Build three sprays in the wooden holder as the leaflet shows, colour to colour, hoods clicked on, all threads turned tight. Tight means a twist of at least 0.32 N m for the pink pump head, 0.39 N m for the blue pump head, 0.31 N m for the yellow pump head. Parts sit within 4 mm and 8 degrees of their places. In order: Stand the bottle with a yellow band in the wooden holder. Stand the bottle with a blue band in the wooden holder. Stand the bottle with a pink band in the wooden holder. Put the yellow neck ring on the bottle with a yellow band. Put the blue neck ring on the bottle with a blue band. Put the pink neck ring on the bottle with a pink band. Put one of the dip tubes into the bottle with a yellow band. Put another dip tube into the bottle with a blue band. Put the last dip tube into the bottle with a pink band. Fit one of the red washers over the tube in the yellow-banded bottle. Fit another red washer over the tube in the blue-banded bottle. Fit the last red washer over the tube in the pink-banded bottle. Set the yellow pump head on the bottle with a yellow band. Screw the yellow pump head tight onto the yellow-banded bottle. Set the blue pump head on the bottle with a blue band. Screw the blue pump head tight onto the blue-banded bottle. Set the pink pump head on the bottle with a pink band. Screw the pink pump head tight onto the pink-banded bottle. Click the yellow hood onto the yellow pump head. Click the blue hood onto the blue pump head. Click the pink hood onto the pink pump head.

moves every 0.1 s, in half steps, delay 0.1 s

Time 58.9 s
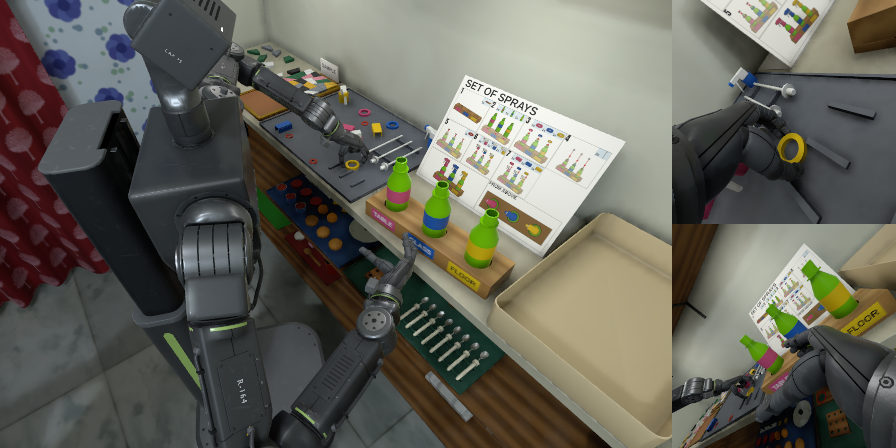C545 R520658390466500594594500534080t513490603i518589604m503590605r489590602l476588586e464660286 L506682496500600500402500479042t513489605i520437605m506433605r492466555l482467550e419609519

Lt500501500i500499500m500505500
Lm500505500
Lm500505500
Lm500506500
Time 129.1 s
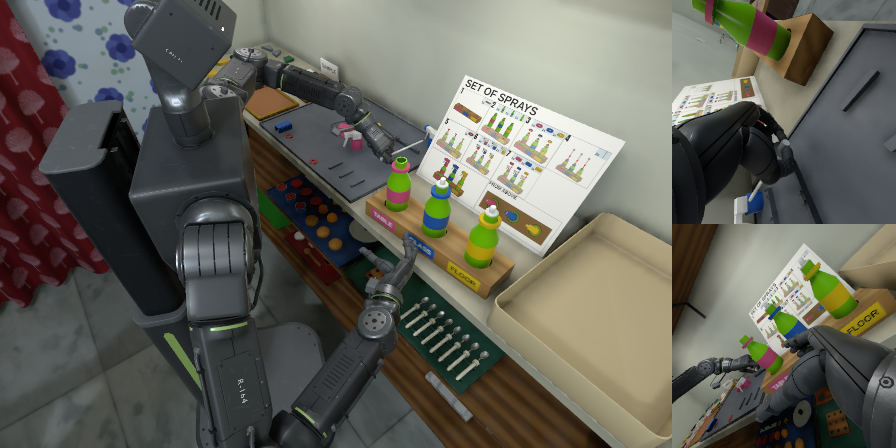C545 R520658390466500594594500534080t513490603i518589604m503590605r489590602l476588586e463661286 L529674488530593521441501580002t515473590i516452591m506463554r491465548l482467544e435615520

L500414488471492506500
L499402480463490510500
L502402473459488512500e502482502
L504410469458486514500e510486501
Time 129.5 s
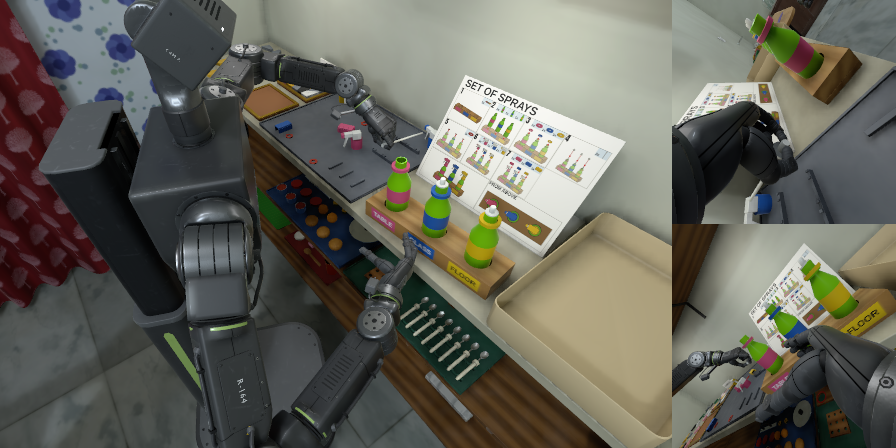C545 R520658390466500594594500534080t513490603i518589604m503590605r489590602l476588586e463661286 L529658485524597503435514575002t515473590i516452591m505462553r492465548l482466543e434612520

L505418463458486516500e518490499
L504422457458488518500e522494499
L505422453458488518500e520490501
L505422449458488518500e520490499
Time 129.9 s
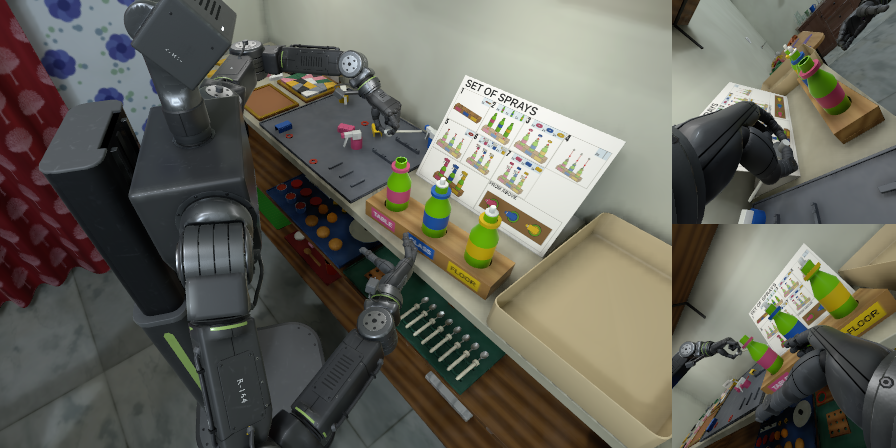C545 R520658390466500594594500534080t513490603i518589604m503590605r489590602l476588586e463661286 L530643477514597480428524565002t515473590i516452591m505462553r492465548l482466543e436610520

L504422447458486518500e518492499
L505424449458486518500e520500497
L505424449458486518500e520496499
L505424449460488518500e522498497
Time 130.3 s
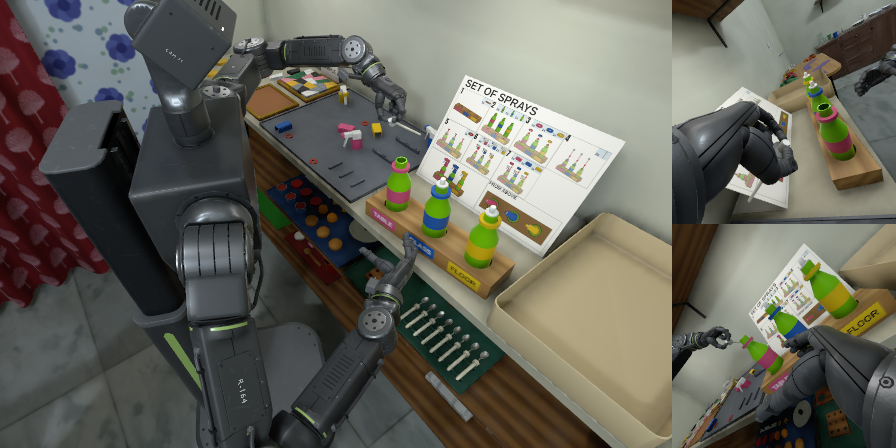C545 R520658390466500594594500534080t513490603i518589604m503590605r489590602l476588586e463661286 L531630467506590457419530551002t515473590i516452591m505462553r492465548l482466543e440609520

L504422447461488522500e524492498
L504424447463488526500
L504424447466486529500
L504424447466486531500
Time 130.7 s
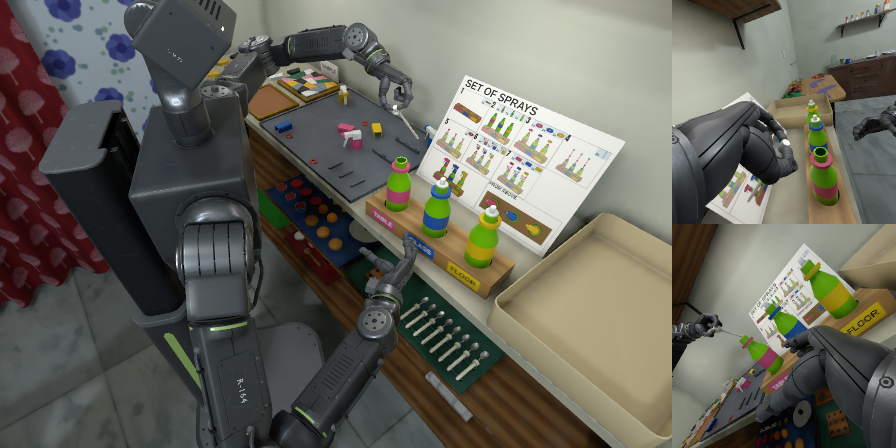C545 R520658390466500594594500534080t513490603i518589604m503590605r489590602l476588586e463661286 L532616457498578438411527538002t515473590i516452591m505462553r492465548l482466543e445608519

L504424447466486531500
L502424447466486529500
L503430449466486529500
L503436453466486529500
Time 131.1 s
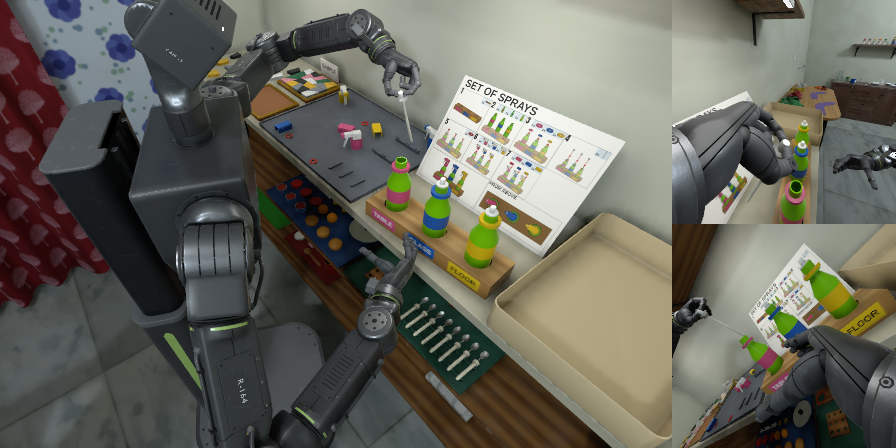C545 R520658390466500594594500534080t513490603i518589604m503590605r489590602l476588586e463661286 L532602448490563423404516525002t515472590i516452591m505462553r492465548l482466543e451605518

L502448457466488529500
L501462464468488529500
L501486467477490522500
L500506472486494514500
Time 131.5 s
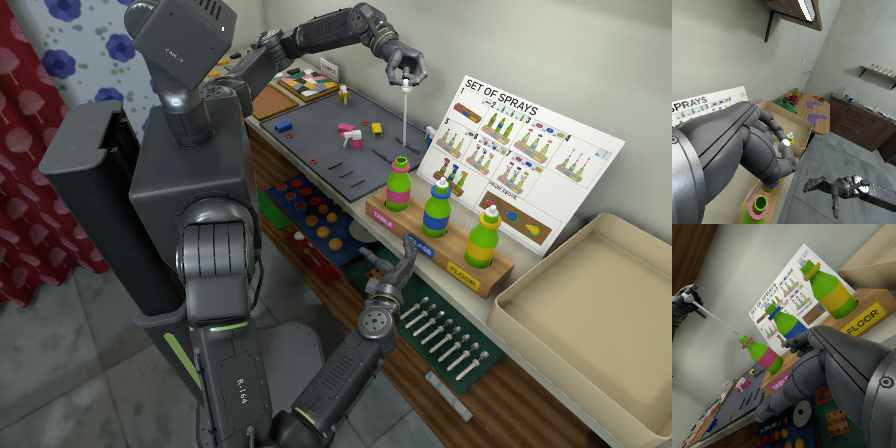C545 R520658390466500594594500534080t513490603i518589604m503590605r489590602l476588586e463660286 L533595440487545412401503516002t515472590i516452591m505462553r492465548l482466543e454604517

L499510480
hold
hold
hold
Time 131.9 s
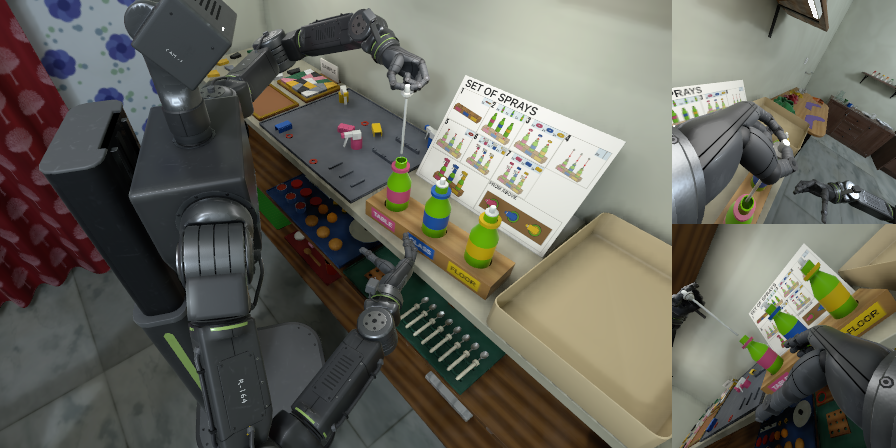C545 R520658390466500594594500534080t513490603i518589604m503590605r489590602l476588586e463660286 L533596438487542410401500515002t515472590i516452591m505462553r492465548l482466543e455604516

hold
hold
L498500500
hold
L496500501
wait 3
L500500500498500500500
L502504500494500501500
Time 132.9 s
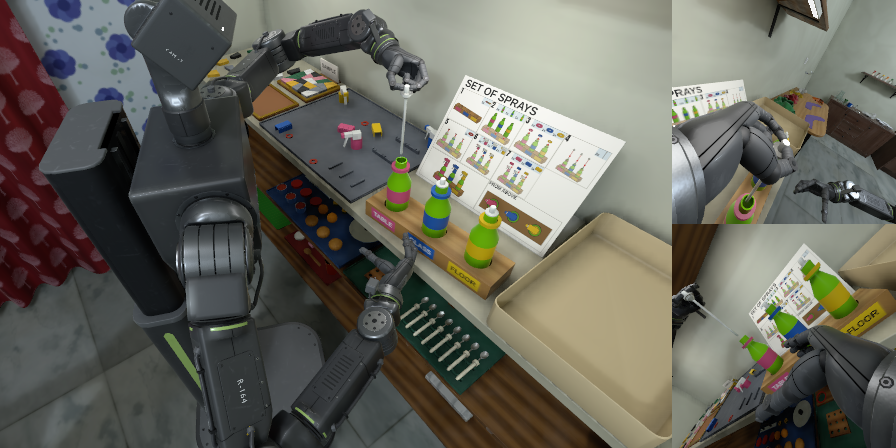C545 R520658390466500594594500534080t513490603i518589604m503590605r489590602l476588586e463660286 L533596438487542410401500515002t515472590i516452591m505462553r492465548l482466543e454604517

L500516500
L500530500
L498552500e491514505
L498570498e486518504
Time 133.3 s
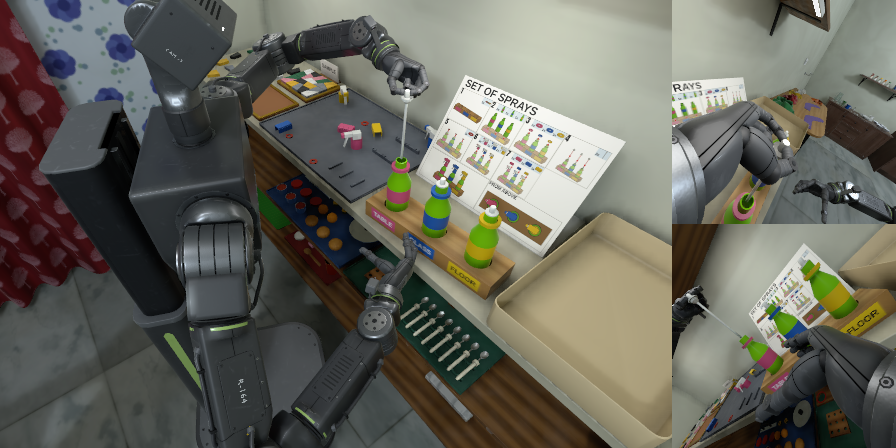C545 R520658390466500594594500534080t513490603i518589604m503590605r489590602l476588586e463660286 L533601438486540409401500515002t515472590i516452591m505462553r492465548l482466543e454607517

L498588498
L498596498
L498600500
L498600500
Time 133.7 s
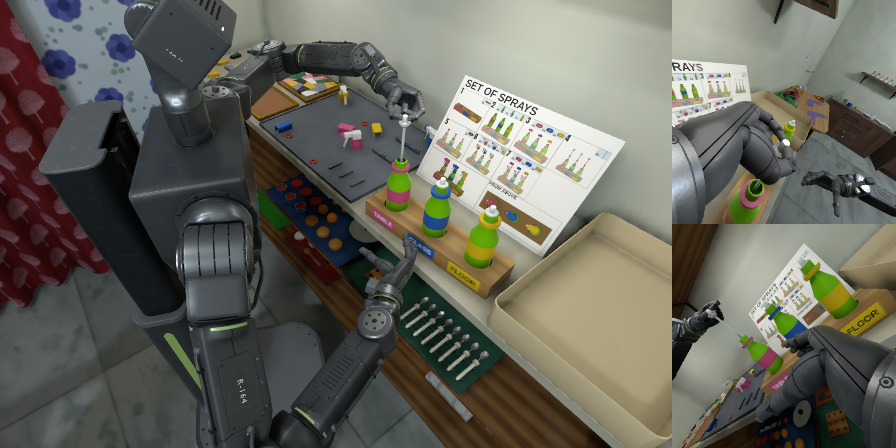C545 R520658390466500594594500534080t513490603i518589604m503590605r489590602l476588586e463660286 L533618438486540409401500515002t515472590i516452591m505462553r492465548l482466543e451612517

L498598500
L498592500
L498576498
L498556498
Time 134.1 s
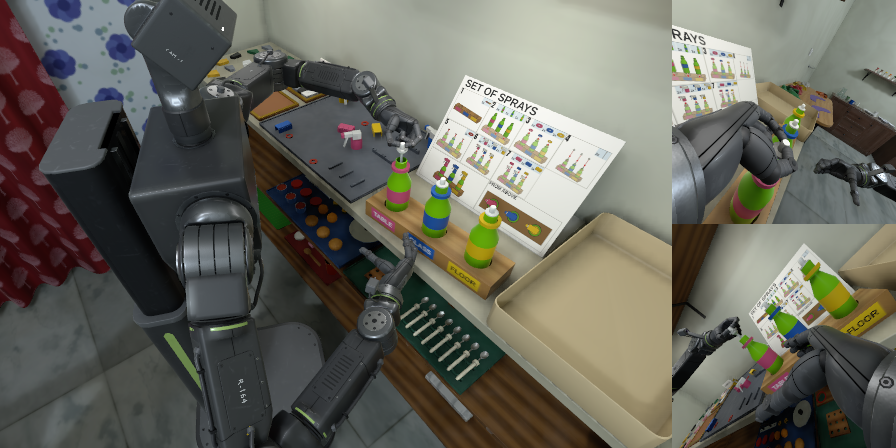C545 R520658390466500594594500534080t513490603i518589604m503590605r489590602l476588586e463660286 L534634438486540409401500515002t515472590i516452591m505462553r492465548l482466543e450619517

L498532498
hold
hold
hold
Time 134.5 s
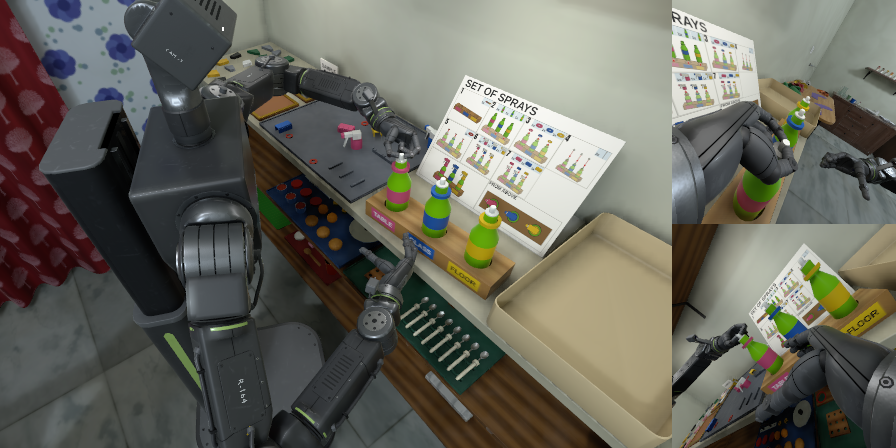C545 R520658390466500594594500534080t513490603i518589604m503590605r489590602l476588586e463660286 L533638438486540409401500515002t515473590i515452592m505462553r492464547l482465543e450620517

Lt500496499i500503499r500499499l500499500
L500498500t500499500i500501500r500499500
Lt500501500i500499500r500501500l500501500
L498498498t500501500i500499500r500501500l500501500
L498496498t500502500i500498500
Lt500503500i500498499
L498490500t499506500i499493500m500500501r500500501l501500501e502488502
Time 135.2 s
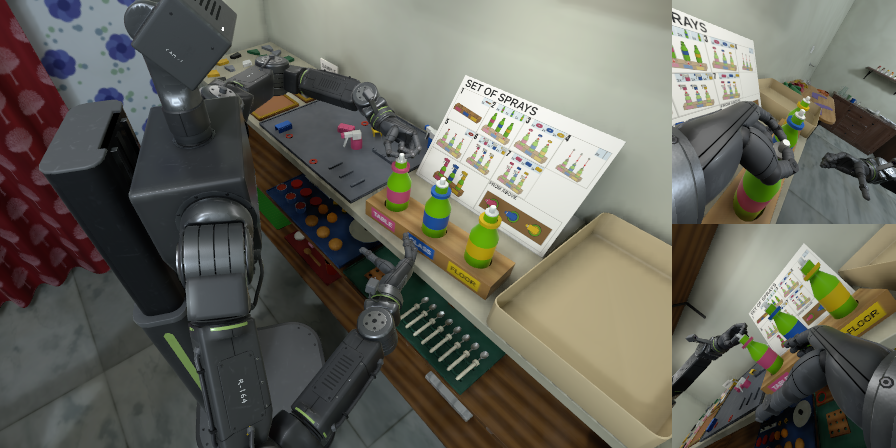C545 R520658390466500594594500534080t513490603i518589604m503590605r489590602l476588586e463661286 L534638438486540409401500515006t515475590i515450592m505462553r492465547l482466543e450620517

L498484500t499510500i499488500m500501505r500501503l500500501
L498472498t498509501i498487500m500501506l501501504
L496458499502500500500m500501506r500501505l500501503
L492438503510504497500m500500504
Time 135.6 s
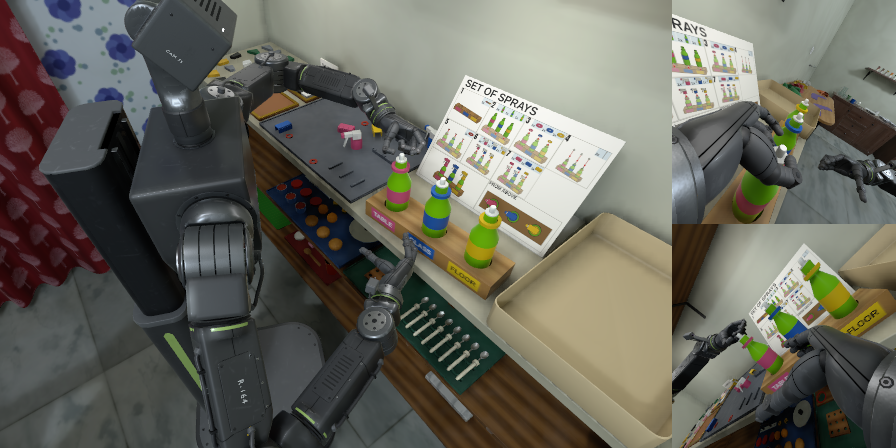C545 R520658390466500594594500534080t513490603i518589604m503590605r489590602l476588586e463661286 L533634438486540409401500515022t513485591i514437591m505464559r492466551l482467546e451617517

L486424512517510489500t500501500m500500503r500500503l500500501
L474438526526516484500r500500503l500500501
L460466542532520481500r500500502l500500501
L446504557534522481500l500500501
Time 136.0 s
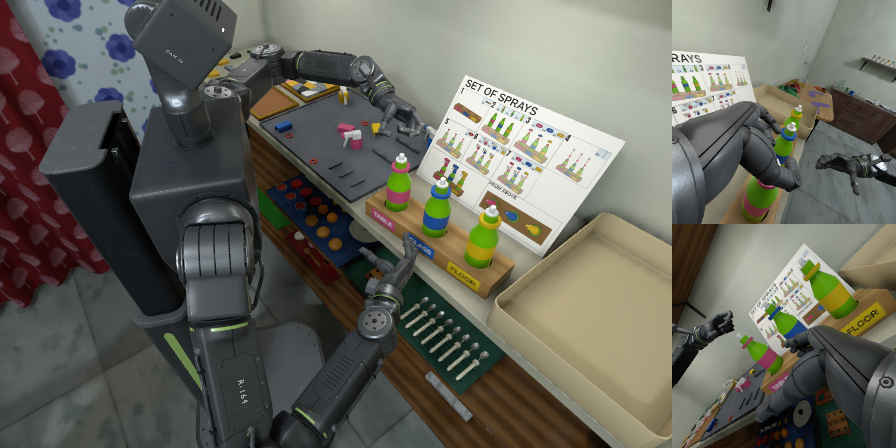C545 R520658390466500594594500534080t513490603i518589604m503590605r489590602l476588586e463661286 L530624443483553417403505523024t513486591i513435591m505464562r492467555l482467548e448612518

L435532568536522481500l501500501
L428554575536522481500l501500501
L425564578536522481500l500500501
L425568580536522481500l500500501
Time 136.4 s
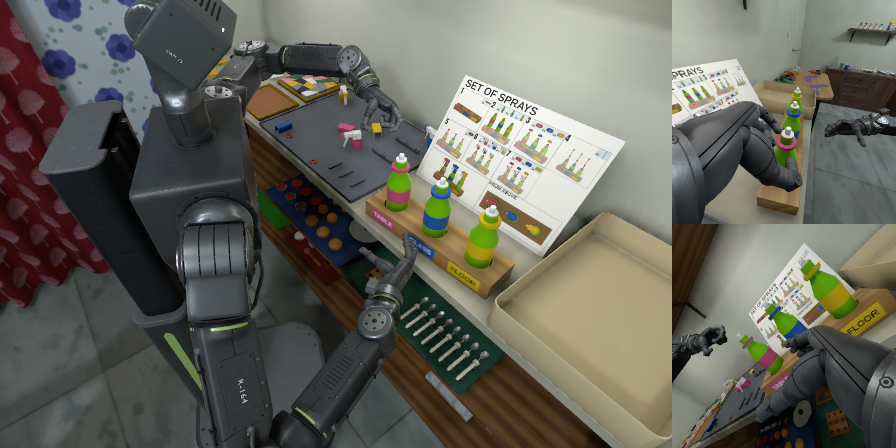C545 R520658390466500594594500534080t513490603i518589604m503590605r489590602l476588586e463661286 L518632456482572433408511537024t513486591i513435591m505464562r492467555l482467549e435610520

L423570580536522483500l500500501
L423572580536522483500l500500501
L423572578538522482500
L423570578538522484500
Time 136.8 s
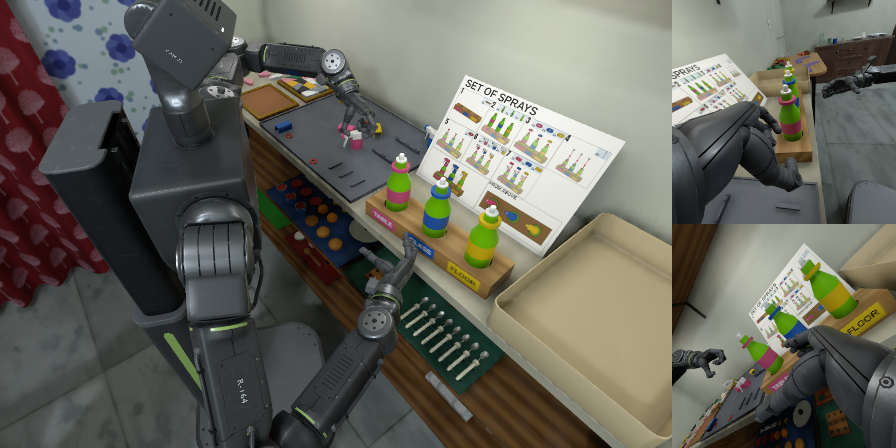C545 R520658390466500594594500534080t513490603i518589604m503590605r489590602l476588586e463661286 L505645471484586452414512550024t513486591i513435591m505464562r492467555l482467550e421607519

L423570578538522484500
L423572578538522486500
L423572578538522484500e435478481
L423570578538522484500
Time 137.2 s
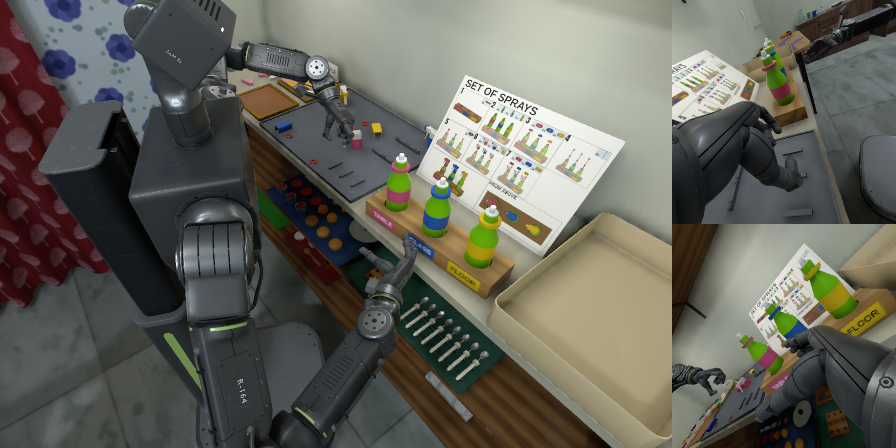C545 R520658390466500594594500534080t513490603i518589604m503590605r489590602l476588586e463661286 L492658486488596475423507563024t513486591i513435591m505464562r492467555l482467550e408602517

L426568574538522484500
L433564567538520486500
L442560557534518487500
L454556543525512492500
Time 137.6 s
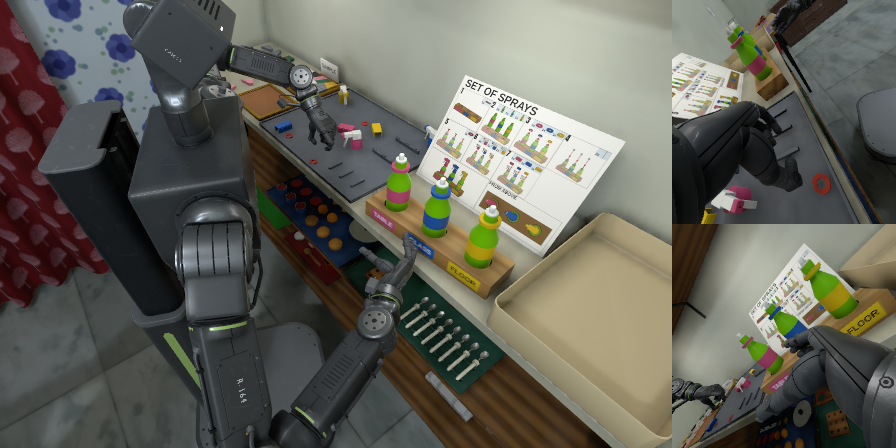C545 R520658390466500594594500534080t513490603i518589604m503590605r489590602l476588586e463661286 L480670499496600498431499573024t513486591i513435591m505464562r492467555l482467550e400599513

L466550531
L480534517
hold
hold
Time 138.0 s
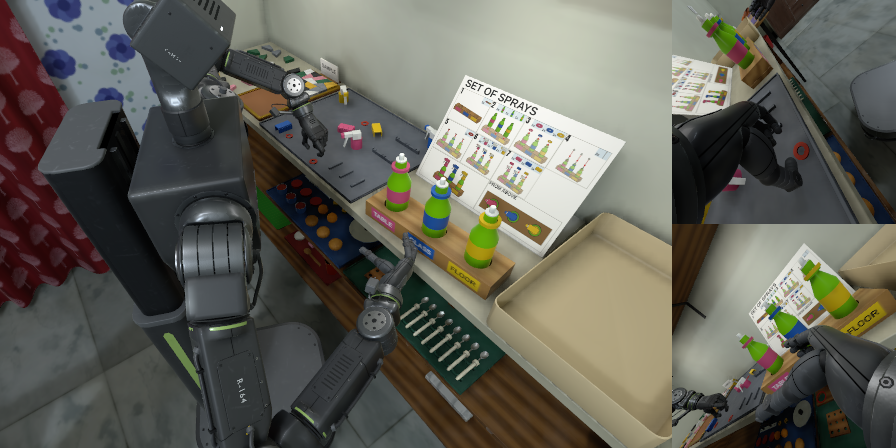C545 R520658390466500594594500534080t513490603i518589604m503590605r489590602l476588586e463661286 L476677503497600503433496574024t513486591i513435591m505464562r492467555l482467550e399599512

hold
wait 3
L502498498
hold
hold
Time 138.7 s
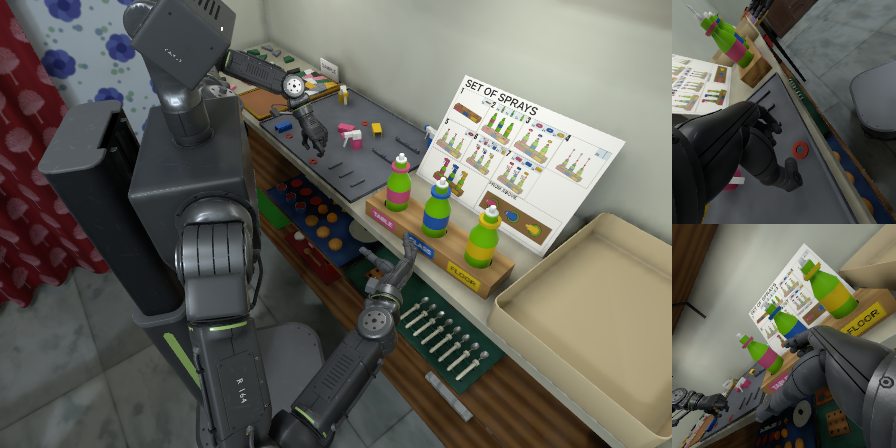C545 R520658390466500594594500534080t513490603i518589604m503590605r489590602l476588586e463661286 L476677503497600503433496574024t513486591i513435591m505464562r492467555l482467550e399599513

hold
L498514498
L498530498
L498538498
L498538500
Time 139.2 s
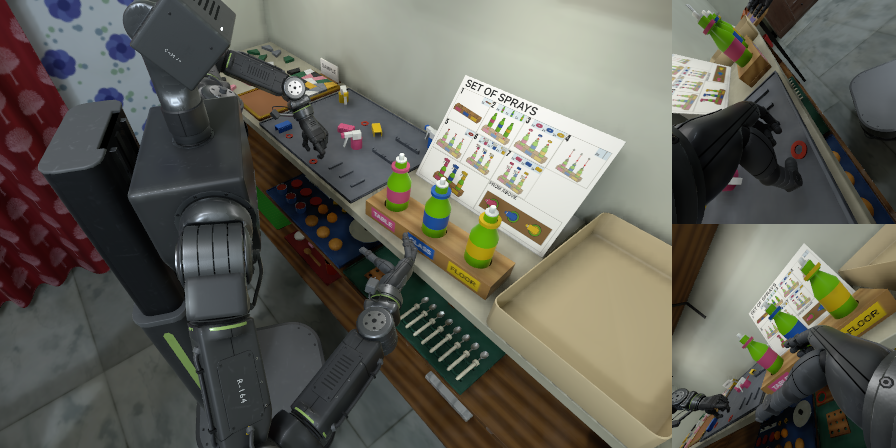C545 R520658390466500594594500534080t513490603i518589604m503590605r489590602l476588586e463661286 L476681503497600503433496574024t513486591i513435591m505464562r492467555l482467550e400600513

L500530498
L500520498
hold
hold
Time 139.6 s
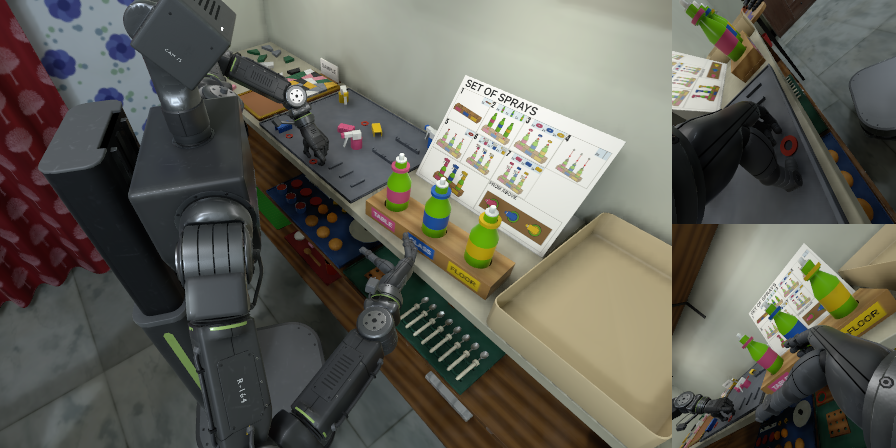C545 R520658390466500594594500534080t513490603i518589604m503590605r489590602l476588586e463661286 L476685503497600503433496574024t513486591i513436591m505464562r492467555l482467550e402601514

hold
Lt500497500i500502501
Lt500495500i500504501
hold
L496502501500502500500i501504501
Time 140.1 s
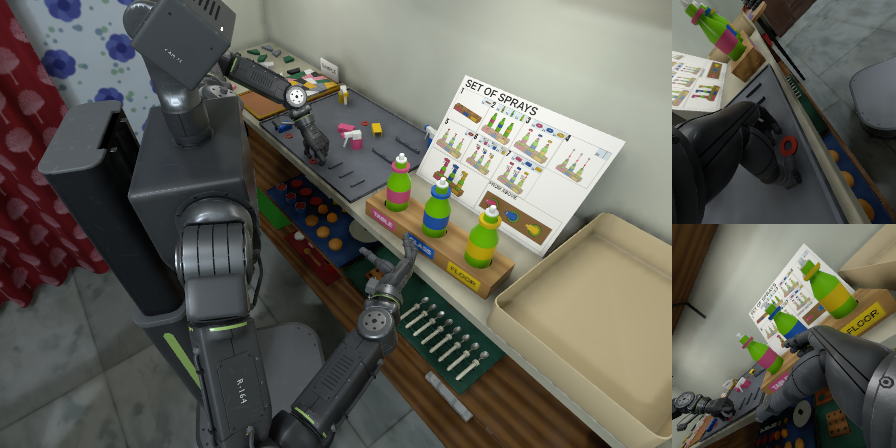C545 R520658390466500594594500534080t513490603i518589604m503590605r489590602l476588586e463661286 L476685503498600503433496574019t513482591i514437591m505464562r492467555l482467550e402601514

Li501505501
Lt501499500
Lt501498500i500505501
Lt501497499i500505500
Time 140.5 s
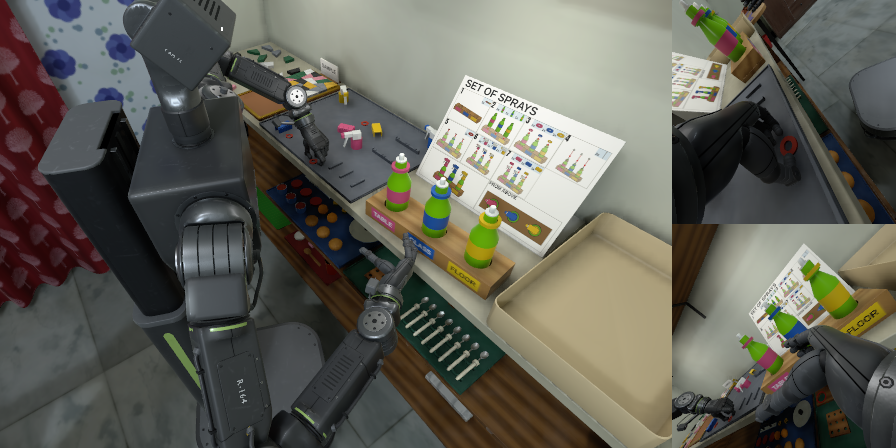C545 R520658390466500594594500534080t513490603i518589604m503590605r489590602l476588586e463661286 L476685503498600503434496575016t514480591i514440591m505464562r492467555l482467550e402601514

hold
Lt500497500i500505500
L498502500
Li500504501
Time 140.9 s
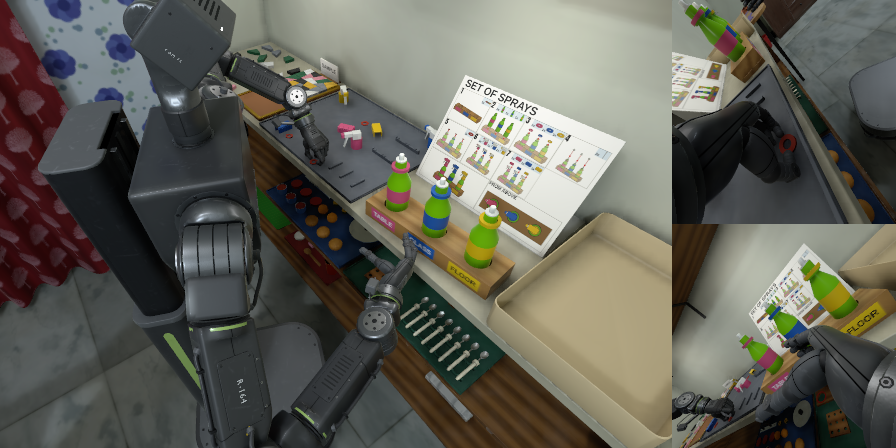C545 R520658390466500594594500534080t513490603i518589604m503590605r489590602l476588586e463661286 L476686503498600503434496575011t514478591i514444591m505464562r492467555l482467550e402601514

Lt500501499i500501500
Lt500498499i500503499m500500498r500499498l500500499
Lm500500497r500500497l501500498
L498496500t500496499i500504499
L498490500m500500497r500500498l501500498
L498484498i501504499r500500498l500500498
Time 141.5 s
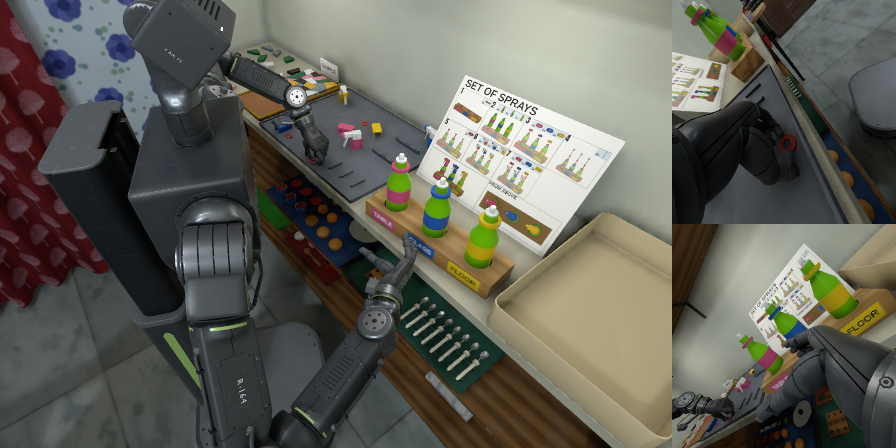C545 R520658390466500594594500534080t513490603i518589604m503590605r489590602l476588586e463661286 L476685503497600503434496575011t514478590i514445591m505464559r492467553l483467548e402601514

L498478498t501496499i501504499m500500497r500500498
L498476498r500500498l500500498
L498472498
L500470498m500499498r500499498l500499498
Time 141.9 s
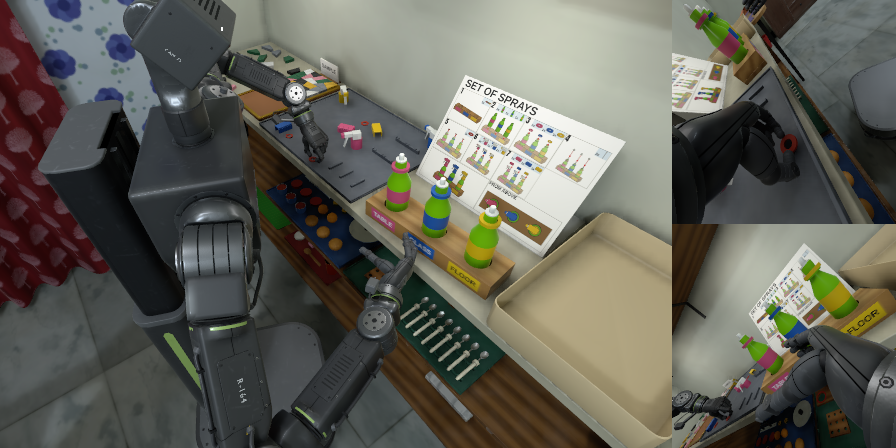C545 R520658390466500594594500534080t513490603i518589604m503590605r489590602l476588586e463661286 L476682503497600503434496575011t514478591i515445592m506464556r492467550l482467546e400599513

L500470498
L498478498
L498488498t500496498i500505498r499499499l500499499
Lt500497499
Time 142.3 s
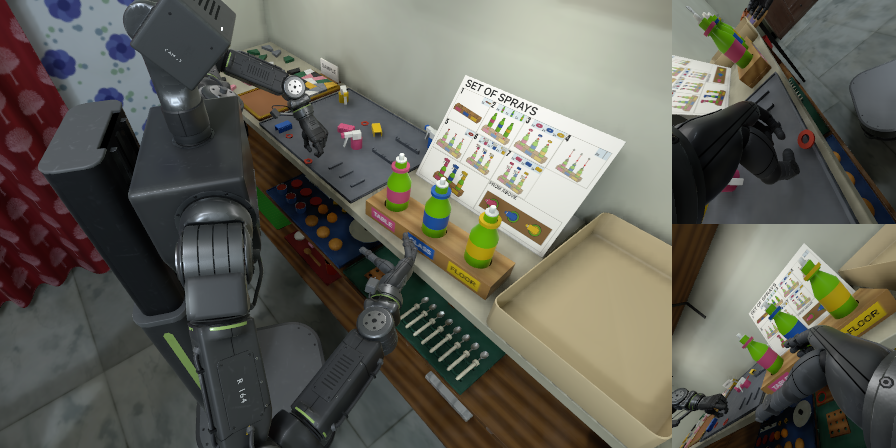C545 R520658390466500594594500534080t513490603i518589604m503590605r489590602l476588586e463661286 L476677503497600503434496575006t515474590i515448590m506463554r492466549l482466544e399598513

Lt500501501i500500502m500501508r500501507l500501506
Lt500498501i500502502
Lt499498501i500503501
Lt500496500i501505500
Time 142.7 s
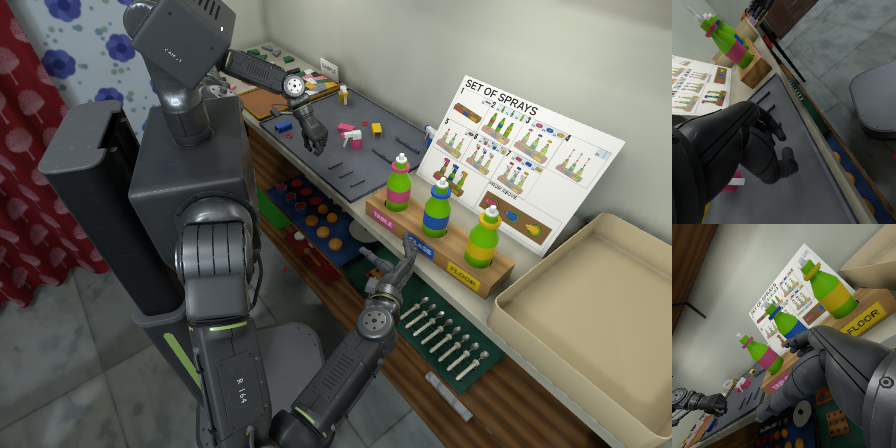C545 R520658390466500594594500534080t513490603i518589604m503590605r489590602l476588586e463661286 L476677503497600503434496575003t515473590i515450592m506464561r492467555l482467549e399598513

Lt500496500i501505500
L500504498t500496500i500505500
L500512498t500497500i500504500
Lt500497500
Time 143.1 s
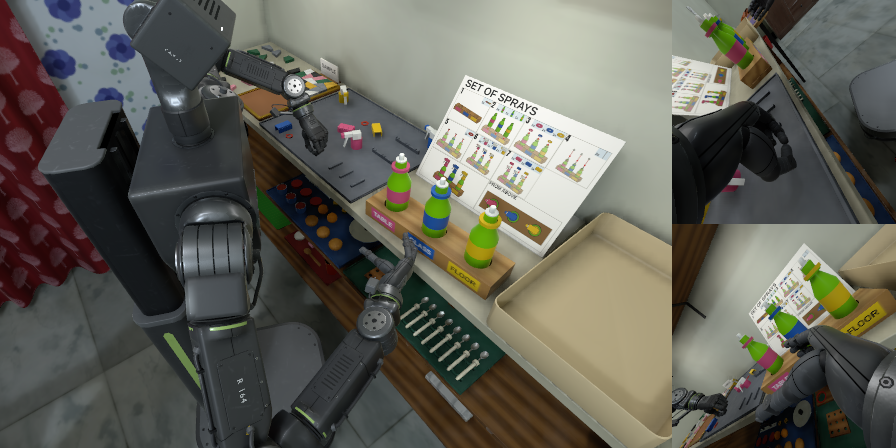C545 R520658390466500594594500534080t513490603i518589604m503590605r489590602l476588586e463661286 L476678503497600503434496575000t515468590i516456592m506464562r492466555l482467550e399599513

Lt500496500
Lt500496500
Lt500499499i500503498
Lt501498498i501504497m500500498r500500498l500500498
Lm500500497
Li501503498r500500497
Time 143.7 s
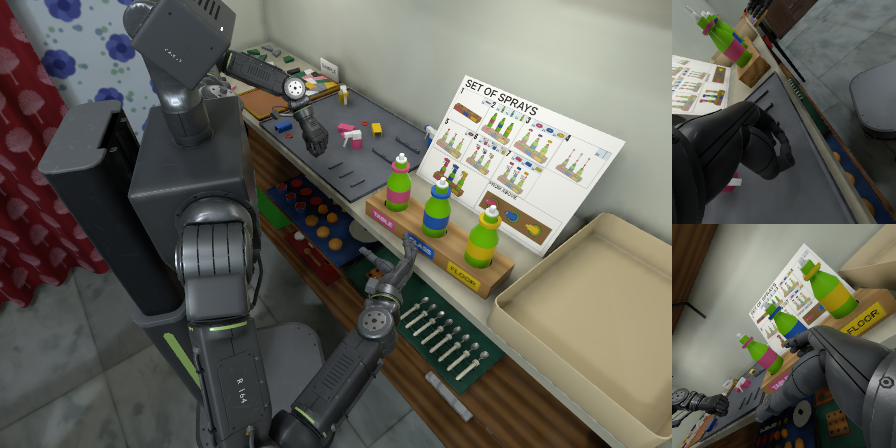C545 R520658390466500594594500534080t513490603i518589604m503590605r489590602l476588586e463661286 L476679503497600503434496575000t515467590i516458591m506464561r492466554l482467549e400599513

Lm500500498l501499498
Lm500500498r500499498
hold
Ll500500499
Lt500498499i500502499
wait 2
L498488512500498500500t500501500i500498500l500500501
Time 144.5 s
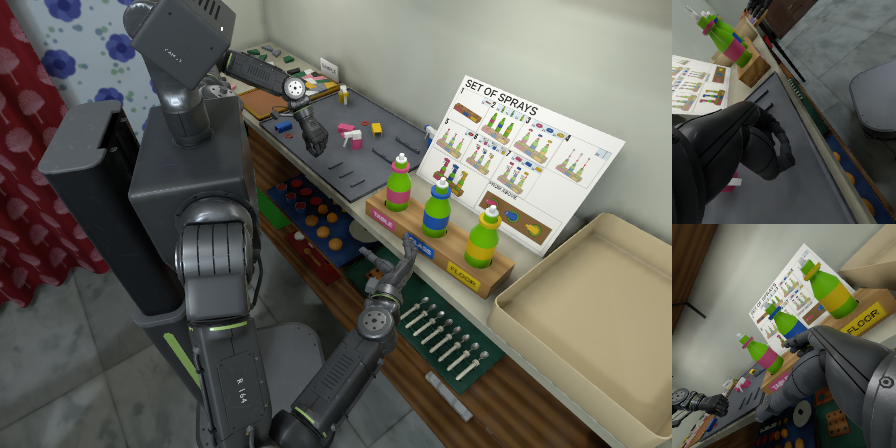C545 R520658390466500594594500534080t513490603i518589604m503590605r489590602l476588586e463661286 L476679503497600503434496575000t515467590i516458591m506464558r492466551l482466546e400599513

L495476531500492500500t499510501i498488501m500500502r500500502
L491474564500480500500t499518500i498481500m500500504r499500503
L491480592500468500500t499517500i497481499m500500504l500500501
L506488610500462500500i498489499r500500502l500500501
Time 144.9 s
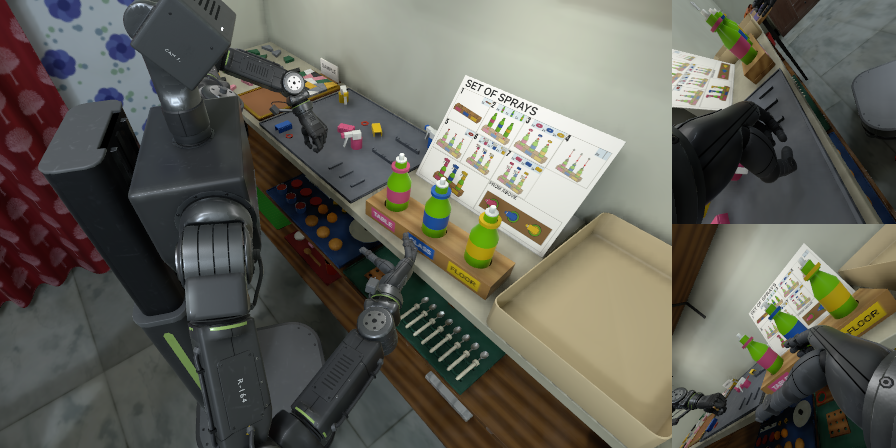C545 R520658390466500594594500534080t513490603i518589604m503590605r489590602l476588586e463661286 L475676510497600503428496570013t514479591i515443592m506464560r492466553l482466547e398598512

L529492615502460500500i499495500l500500501
L554496605502458500500l500500501
L570496593502456500500l500500501
L585496580502454500500
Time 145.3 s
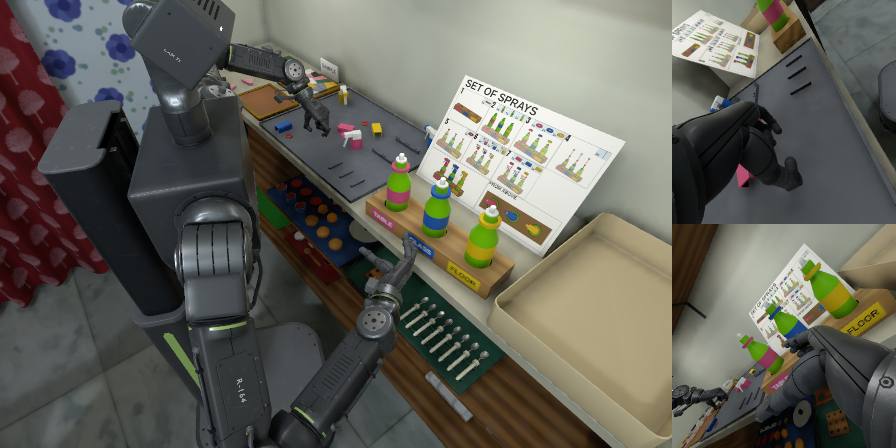C545 R520658390466500594594500534080t513490603i518589604m503590605r489590602l476588586e463661286 L481675530496600501414496550023t513486590i513435592m506464562r492466555l482466548e404601515

L596494577502452500500
L606494575502454500500
L612496574502454500500
L607498569502454500500
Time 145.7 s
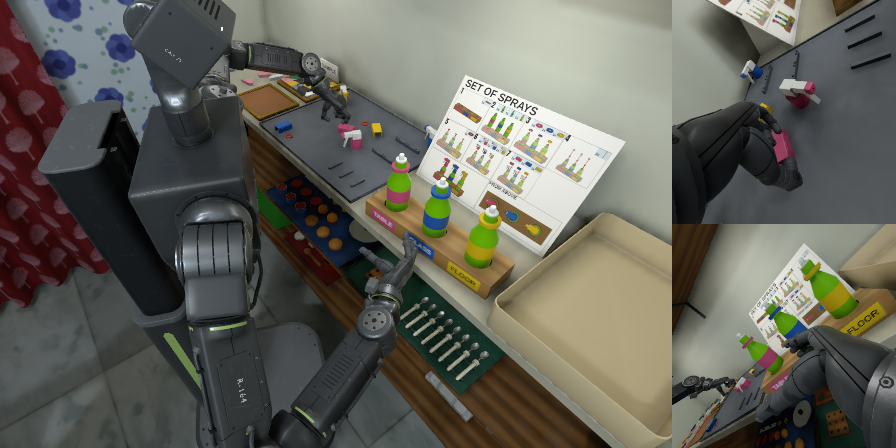C545 R520658390466500594594500534080t513490603i518589604m503590605r489590602l476588586e463661286 L498674544495600500403496524024t513486590i513435592m506464562r492466555l482466549e419607519

L598500562504452499500
L580508549504462497500
L562518537
L540518522
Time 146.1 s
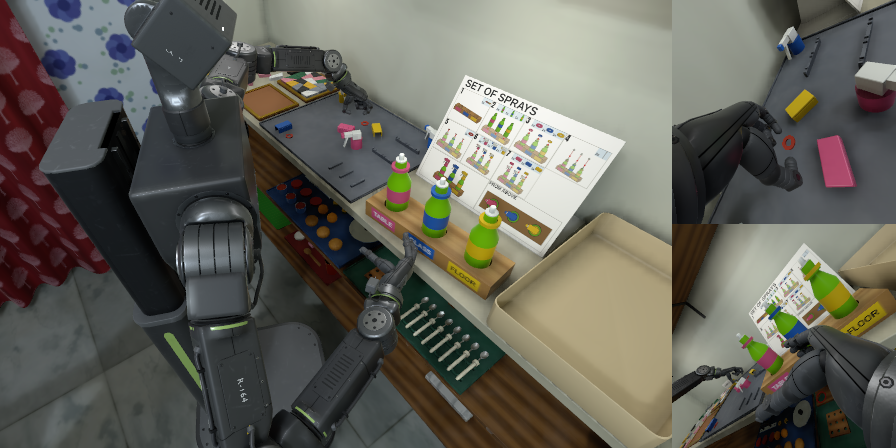C545 R520658390466500594594500534080t513490603i518589604m503590605r489590602l476588586e463660286 L514675555495600499400495499024t513486590i513435592m506464562r492466555l482466549e433614520

hold
hold
hold
L500498498
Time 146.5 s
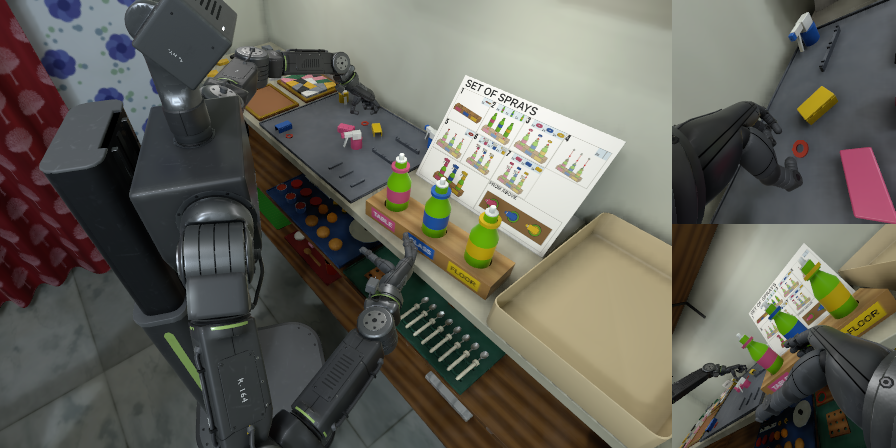C545 R520658390466500594594500534080t513490603i518589604m503590605r489590602l476588586e463660286 L518677558496600499400496497024t513486590i513435592m506464562r492466555l482466549e436615520

hold
hold
L502508498
L502524498
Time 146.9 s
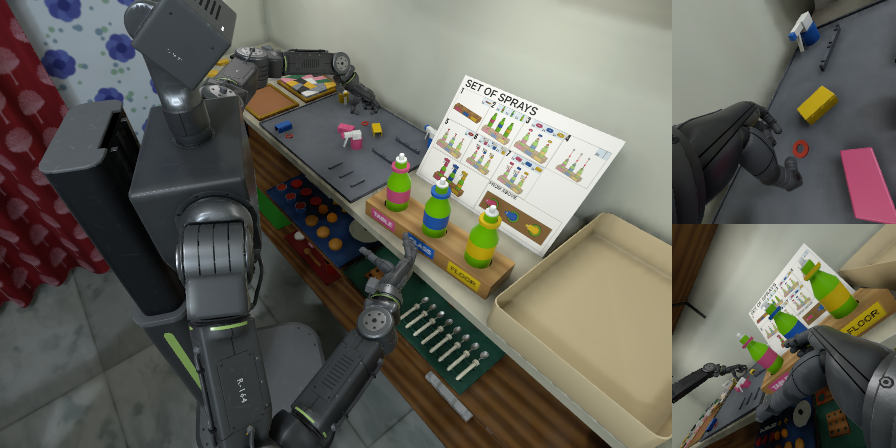C545 R520658390466500594594500534080t513490603i518589604m503590605r489590602l476588586e463661286 L518677558496600500400496497024t513486590i513435592m506464562r492466555l482466549e437615520

L501536496
L501540496
L501532496
L500522498
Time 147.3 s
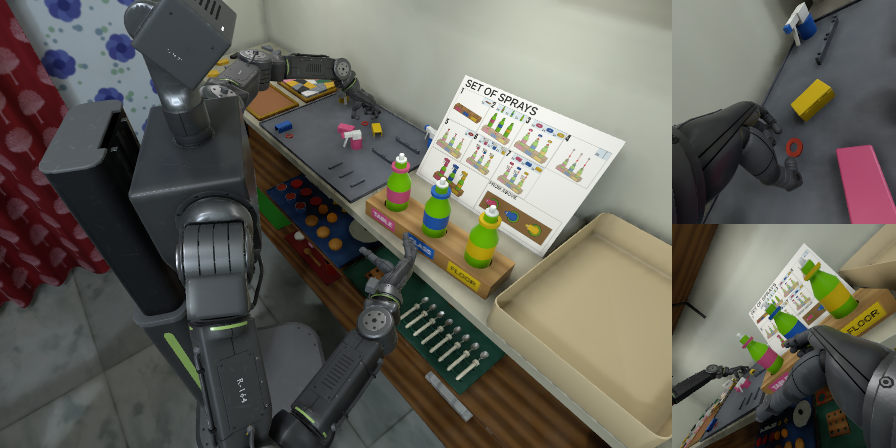C545 R520658390466500594594500534080t513490603i518589604m503590605r489590602l476588586e463660286 L519684557496600500400496497024t513486590i513435592m506464562r492466555l482466549e439618519

hold
L498504498
hold
L498502498500498502500
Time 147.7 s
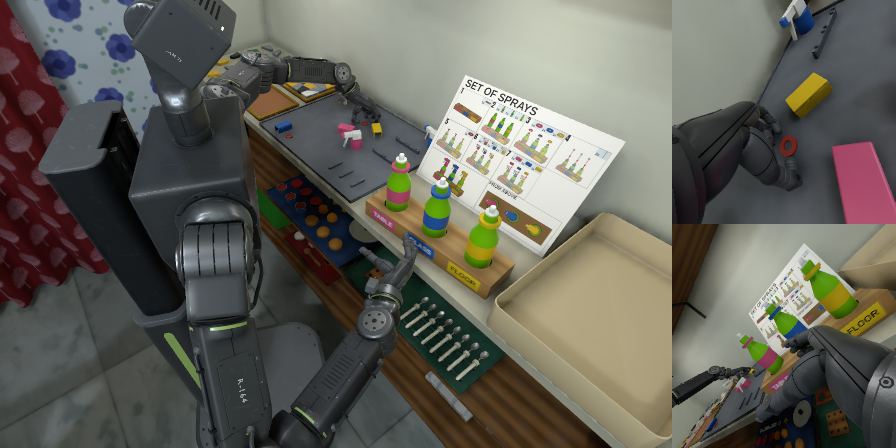C545 R520658390466500594594500534080t513490603i518589604m503590605r489590602l476588586e463661286 L519685557496600500400496497023t513486590i513435591m506464562r492466555l482466549e439619519

hold
hold
hold
Lt500499500i500501501l501501501
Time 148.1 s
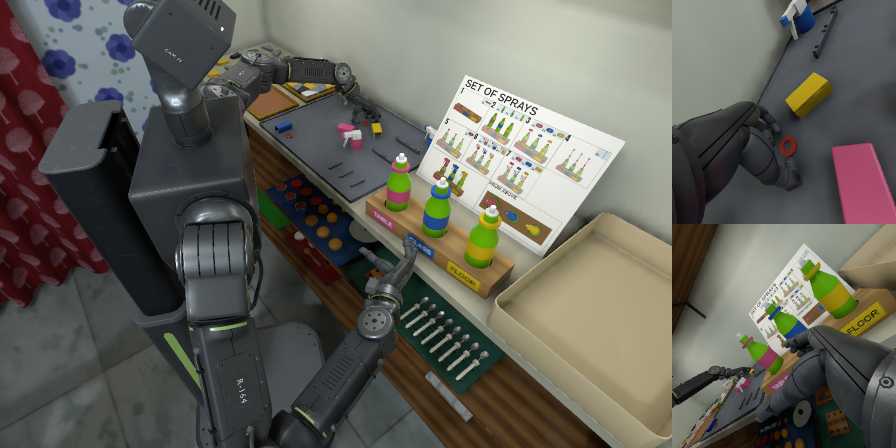C545 R520658390466500594594500534080t513490603i518589604m503590605r489590602l476588586e463661286 L519685557496600500400496496023t513486590i513435591m506464562r492466555l482466549e439618519

Lt500495500i500504501
hold
Li500505500
Li501505500
Li501505500
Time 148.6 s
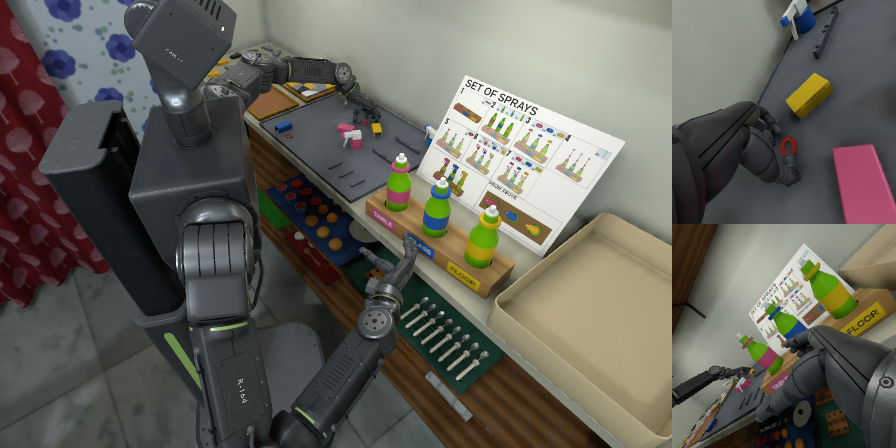C545 R520658390466500594594500534080t513490603i518589604m503590605r489590602l476588586e463661286 L519685557496600500400496496017t513481590i514439591m506464562r492466555l482467550e439618519

Lt501498500i501504501
Lt501498500i501504501
Lt501497500i500504501
Lt500497500i500505500
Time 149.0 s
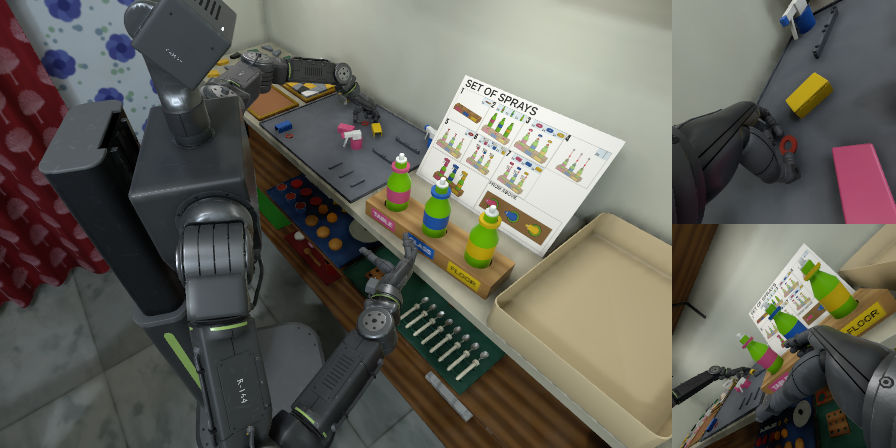C545 R520658390466500594594500534080t513490603i518589604m503590605r489590602l476588586e463661286 L519685557496600500400496496013t514479591i515442591m506464562r492466555l482467550e439618519

Lt500497500i500505500
Li500505500
Lt500501500i500501500
Lt500498498i501503498m500500498r500500499l500500499
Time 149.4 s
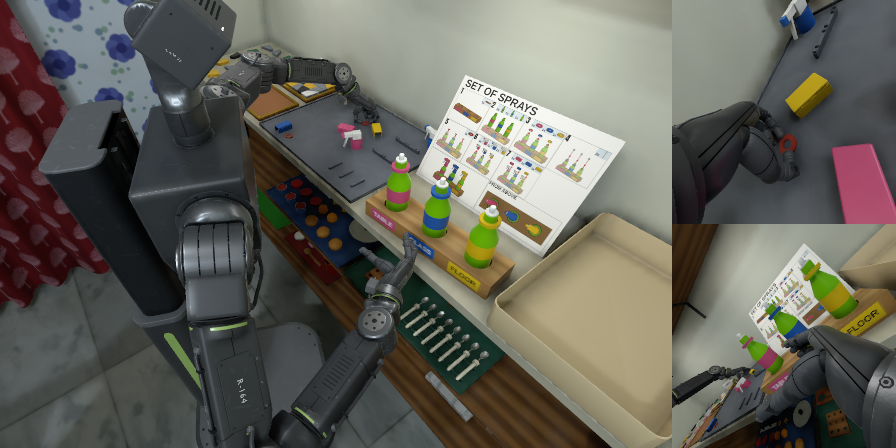C545 R520658390466500594594500534080t513490603i518589604m503590605r489590602l476588586e463661286 L519685557496600500400496496010t514477591i514445592m506464562r492466555l482467550e439618519

Lt500497498m500500497r500500497l500500498
L498498498t501496498i501504499
L498492498t500496499m500500497l500500498
L500484498r500500498l500500498
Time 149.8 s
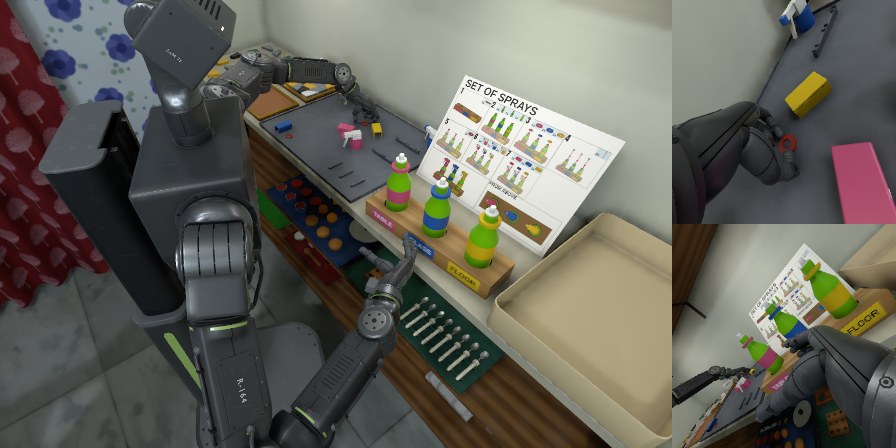C545 R520658390466500594594500534080t513490603i518589604m503590605r489590602l476588586e463661286 L519685557495600500400495496010t515477590i515445591m506464559r492466552l482467548e439618519

L500478498m500500497r500500498
L500474498r500500498l501499498
L497472496
L498470498m500499498r500499498l500499498
